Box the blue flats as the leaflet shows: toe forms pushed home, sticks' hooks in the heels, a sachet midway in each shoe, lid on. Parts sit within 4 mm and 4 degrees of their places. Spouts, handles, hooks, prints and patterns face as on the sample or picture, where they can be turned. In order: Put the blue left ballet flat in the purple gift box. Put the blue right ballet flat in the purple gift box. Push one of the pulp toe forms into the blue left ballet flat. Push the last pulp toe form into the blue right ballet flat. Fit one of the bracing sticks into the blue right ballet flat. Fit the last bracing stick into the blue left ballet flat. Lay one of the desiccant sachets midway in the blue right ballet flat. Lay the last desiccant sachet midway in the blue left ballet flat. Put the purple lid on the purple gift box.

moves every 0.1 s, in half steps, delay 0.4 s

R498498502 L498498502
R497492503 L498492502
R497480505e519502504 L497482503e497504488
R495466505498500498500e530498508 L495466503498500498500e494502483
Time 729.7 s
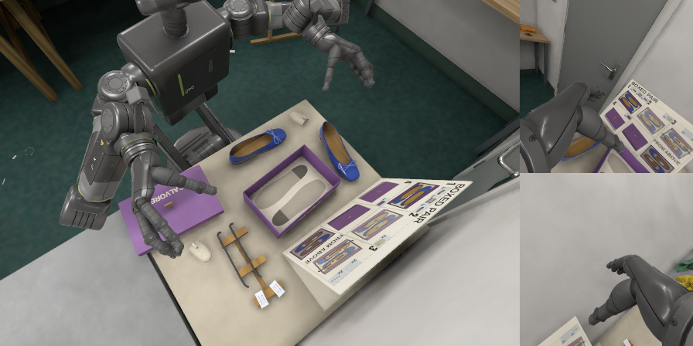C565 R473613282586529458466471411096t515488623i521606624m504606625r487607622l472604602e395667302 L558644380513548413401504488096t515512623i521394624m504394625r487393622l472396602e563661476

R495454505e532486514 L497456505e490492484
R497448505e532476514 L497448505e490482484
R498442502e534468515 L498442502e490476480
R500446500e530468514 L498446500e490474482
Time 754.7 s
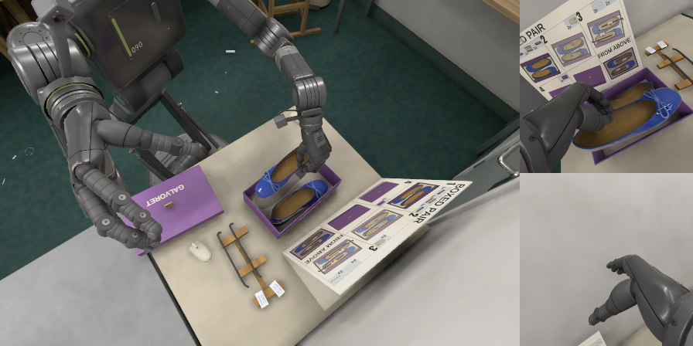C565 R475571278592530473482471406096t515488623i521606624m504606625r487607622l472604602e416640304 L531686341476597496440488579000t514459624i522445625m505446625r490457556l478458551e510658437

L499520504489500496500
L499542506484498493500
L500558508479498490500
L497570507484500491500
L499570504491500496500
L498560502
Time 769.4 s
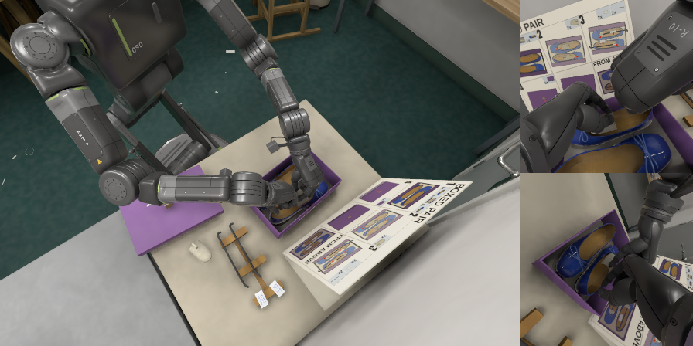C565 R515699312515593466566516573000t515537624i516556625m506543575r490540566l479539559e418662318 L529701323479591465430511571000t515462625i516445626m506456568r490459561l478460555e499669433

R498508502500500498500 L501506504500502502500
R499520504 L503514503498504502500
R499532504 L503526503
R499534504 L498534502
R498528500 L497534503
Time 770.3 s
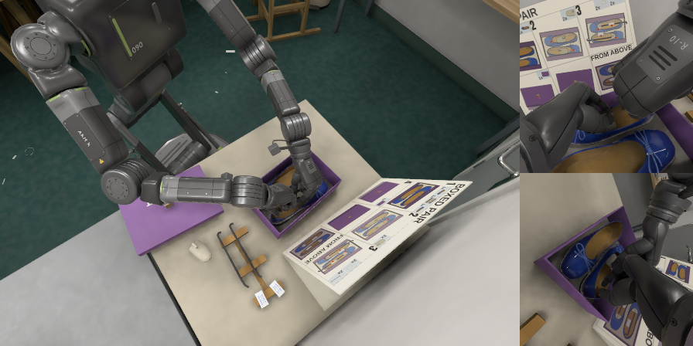C565 R515706313516593466566516574000t515537624i516556625m506543575r490540566l479539559e418664319 L530708324478591465431511572000t515462625i516445626m506456568r490459561l478460555e498670433

hold
hold
hold
L498496500
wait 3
L510498508
R498498500 L521498514
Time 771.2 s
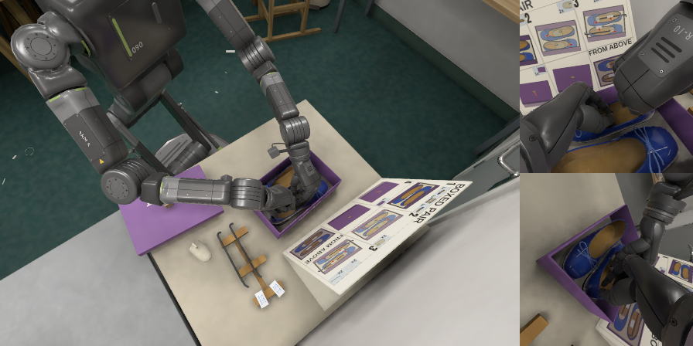C565 R514708313516593466566516574000t515537624i516556625m506543575r490540566l479539559e417665320 L529711324478591465431511572000t515462625i516445626m506456568r490459561l478460555e497671433

R498500500 L529498520
L531500522
R496498501 L531500522
L529498520502500500500
R496498501 L522498518
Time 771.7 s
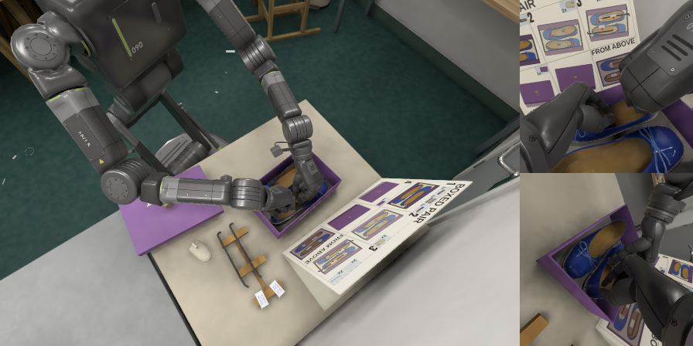C565 R514708312516593466566516574000t515537624i516556625m506543575r490540566l479539559e417665320 L532711325478591465431511572000t515462625i516445626m506456568r490459561l478460555e498670433

L515498513
R498498500498500500500 L510500510
L508498509
L506500509
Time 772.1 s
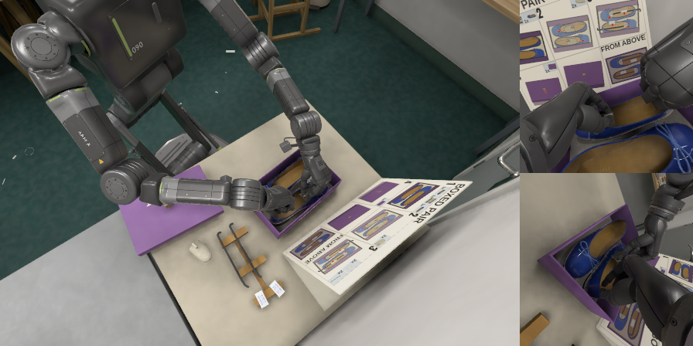C565 R514708312516593466566516574000t515538624i516556625m506543575r490540566l479539559e417665320 L538711329478591466431511572000t515462625i516445626m506456568r490459561l478460555e500669435

Rt500498500
hold
R498498500t500496501
Rt500495501
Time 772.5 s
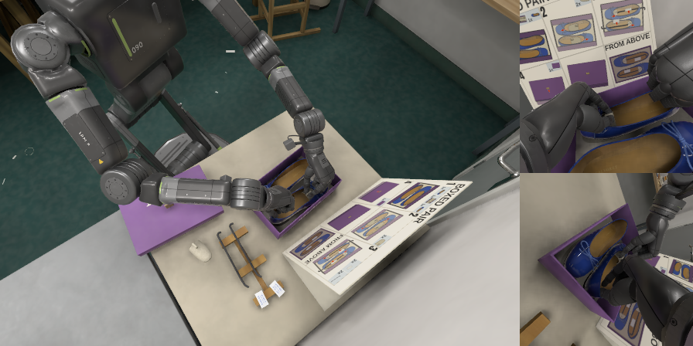C565 R514708312516592465566517574000t515539624i516556625m506543575r490540566l479539559e417665320 L540711331478591466431511572000t516462625i516446626m506456568r490459561l478460555e501669436

Lt500490497i502509497r500499499l501500499
Rt500494501 Lt500488496i502511496m500499498r500499498l501499498
Rt500494502 L501498504m500500497r500499497
R496498499t500494502 L503498503m500500497l500499498
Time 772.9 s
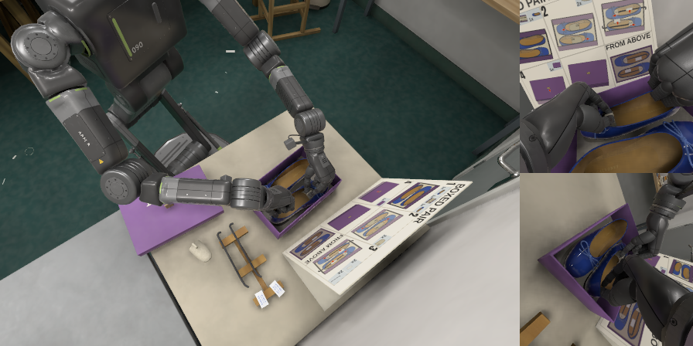C565 R514708312516592465566517574000t515540623i516556625m506543575r490540566l479539559e417665320 L541711331478591466431511572000t516462625i516446626m506456568r490459561l478460555e501669437

Rt500494502 L503498505i502512495m500500497r499499498l500500498
R495498497t500493502 L503500505
L503500505
L503500505
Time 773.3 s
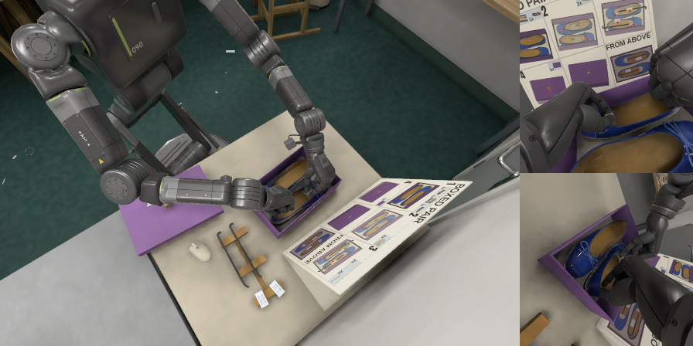C565 R514708312516592465566517574000t515539624i516556625m506543575r490540566l479539559e417665320 L541711331478591466431510572000t516462624i517446626m506456566r490458558l479459553e501669437

Rt501492502
Rt501491502
R496498499 Li501511496m500499499r500499499l500499499
Rt501490502 Lt499488496
Rt500490502
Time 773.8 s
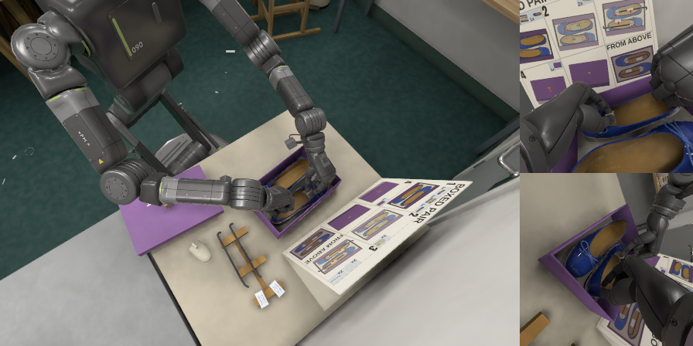C565 R514708312516592465565516574000t515539624i516556625m506543575r490540566l479539559e417665320 L541711331478591465431510572000t516462625i517446625m506456563r490457557l478459551e502669437

Rt500490502 Li502512496
L503500505
Rt501489502 L506500507
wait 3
Lt499486495i501512495
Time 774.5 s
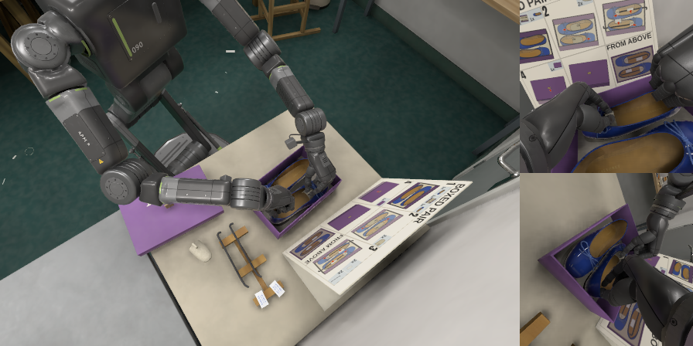C565 R514708312516592465565516574000t515539624i516556625m506543575r490540566l479539559e417665320 L541711331478591465431510572000t516462625i517446626m506455562r490457556l478458551e502669437

Li501513495
R493498495t500489502
L504500507
hold
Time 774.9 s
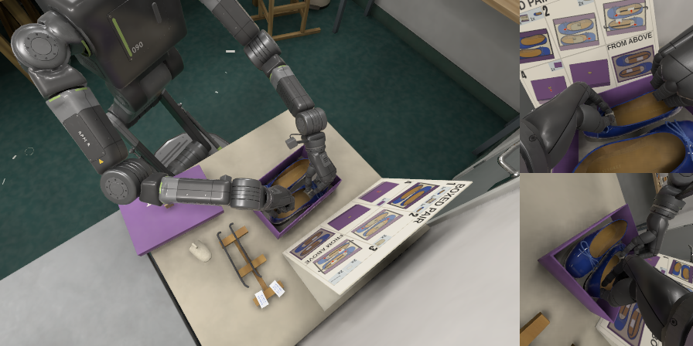C565 R514708312516592465565516574000t515538624i516556625m506543575r490540566l479539559e417665320 L542711331478591465431510572000t516462625i517446626m506455562r490457556l478458551e502668437

hold
R495498497 L503498505
Rt501490503 L501498504500498500500
R499498494500498500500 L501498506500496500500
R502498491500496500500 L501498506500494500500
R502498491500494500500 L504498507500492498500
R504500491500492500500 L504498507500492498500
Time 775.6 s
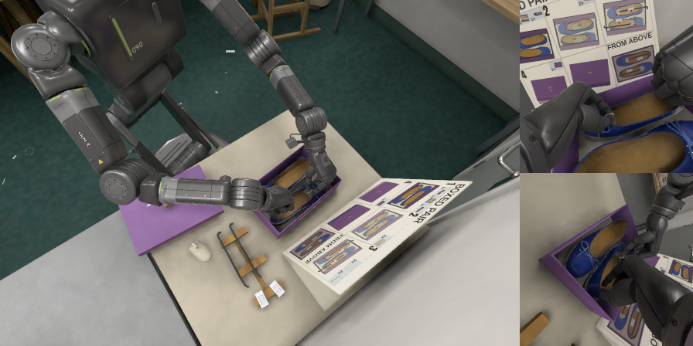C565 R514708312516592465565516574000t515537624i516556625m506543575r490540566l479539559e417665320 L542711332478591465431510572000t516462625i516446626m506455562r490457556l478458551e502668437

R504500491500492500500t500491501 L504498507500492500500
R502500491500494500500t500492501 L506498509502492500500
R501500494
L503500505
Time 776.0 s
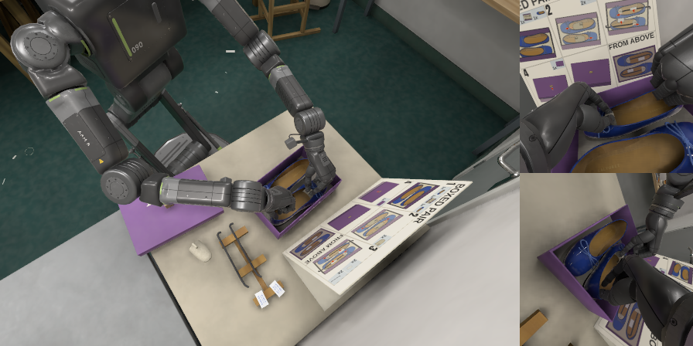C565 R515708312517592466563516576000t515536625i516556625m506543575r490540566l479539559e418664320 L541711332479591464429511570000t516462625i516446626m506455562r490457556l478458551e501669437

Rt499492501
hold
Rt499493501
hold
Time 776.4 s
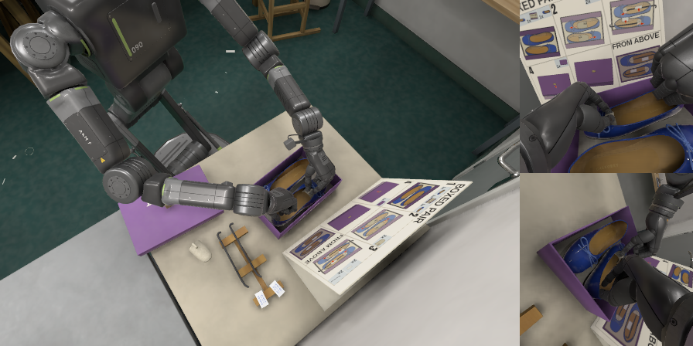C565 R516708311519592467560516579000t516536625i516556625m506543575r490540566l479539559e420663320 L542711332480591464426511567000t516462625i516446626m506455562r490457556l478458551e501670438

hold
R500498502
R505494505 L499498504
R505484505t501494501 L498498502t498487496
R501474504498500500500t501496501 L498498500
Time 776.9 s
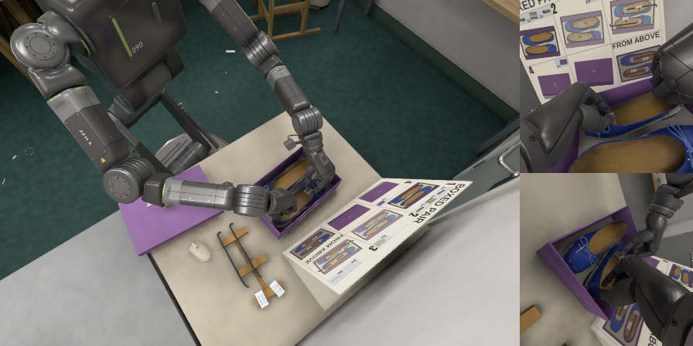C565 R516708311519592467560516579000t515536624i516556625m506543575r490540566l479539559e420663320 L542711332481591464426511566000t516462625i516446626m506455562r490457556l478458551e500670438

R498464502t501498501
R498456502t500503500 L496496499
R500446502t500506499
R498444502
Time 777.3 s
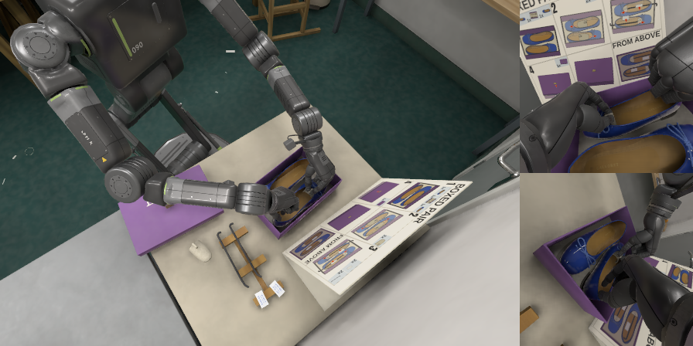C565 R517707311519592467560516578003t515532625i516556625m506543575r490540566l479539559e421662320 L542711332481591464426510566000t515462625i516446626m506455562r490457556l478458551e500670438

R498452502t500504499 Lt500486495
R498466502
R498480502
L498498502
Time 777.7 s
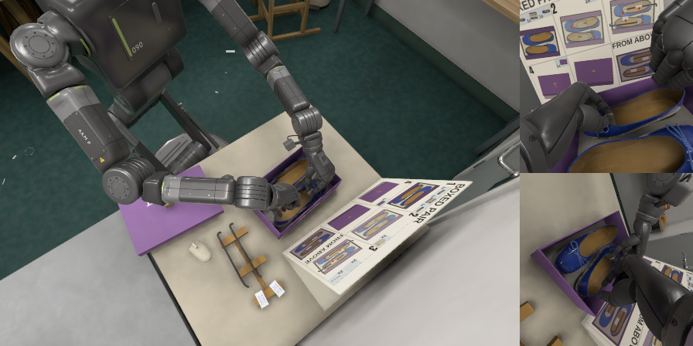C565 R517698311519592466560517578000t515535625i516556625m506543575r490540566l479539559e421660318 L542711332481591464426511566000t515461625i516446626m506455562r490457556l478458551e500670438

R498494502
hold
hold
hold
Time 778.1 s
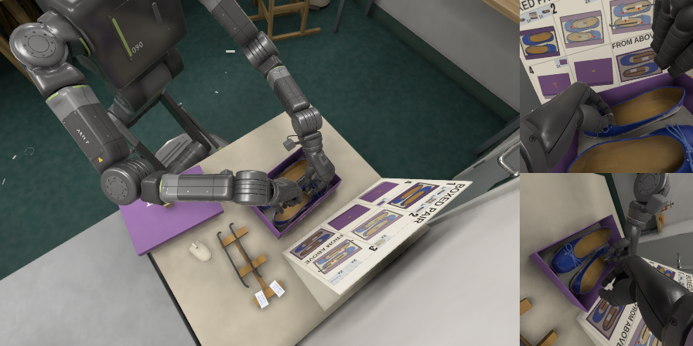C565 R517692311518592466560517578000t515537625i516556625m506543575r490540566l479539559e422658317 L542711332481591464426511566000t515461625i516446626m506455562r490457556l478458551e500670438

L503498503500502500500
L507498505500504500500
L507496505500504500500
L505498505
hold
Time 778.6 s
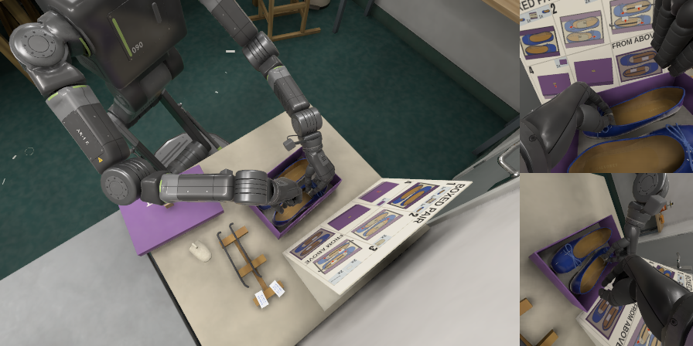C565 R517692311518592466560517578000t515537625i516556625m506543575r490540566l479539559e422657317 L542711332481591464426511566000t515461625i516446626m506455562r490457556l478458551e500670438

hold
hold
Rt514506499i499512502m500500502r500500501
Rt537520491i499543500m498512532r500498514l500499504
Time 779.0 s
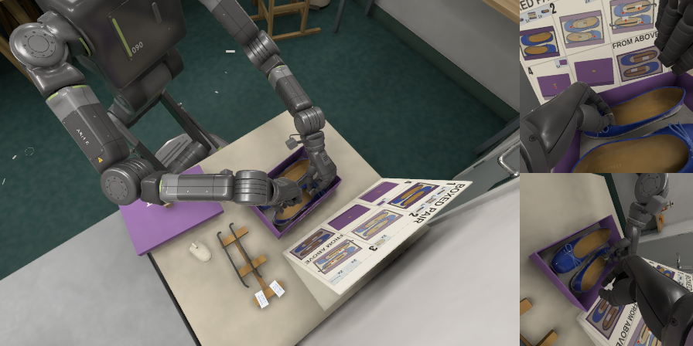C565 R517692311518592466560517578000t515537625i516556625m506543575r490540566l479539559e422657317 L543711333480591465427510568000t515461625i516446626m506455562r490457556l478458551e501670438

Rt547536476i502568487m497556551r497524546l497508529
Rt535548462i510568475m495600529r492574548l487542545
Rt506550457i510545475m500598495r493605515l480574528
Rt493534470i508520484l483576498
Rt493515486m502512491r500530486l493542487
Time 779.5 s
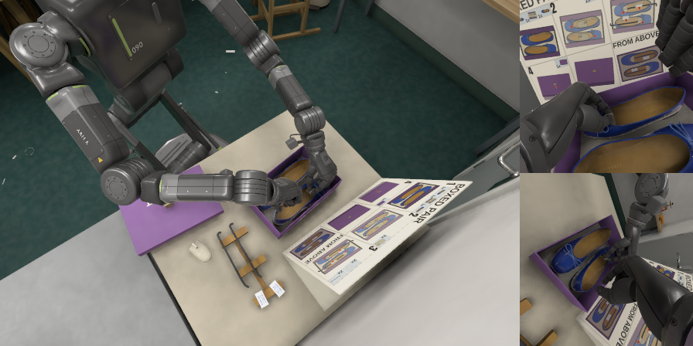C565 R517692311518592466560517578000t530543624i515570627m506543582r490539569l479538560e422657317 L543711333480591465427510568000t515461625i516446626m506455562r490457556l478458551e501669438

Rt497501500i498492507m501493506r500503496l499515488
Rt498485510i492464523m499452521r501474515l501496502 Lt501487495i503514494
Rt489471514i491431526m500411500r504429509l506461514
Rt476459508i495421515m502410468r507407475l515427496
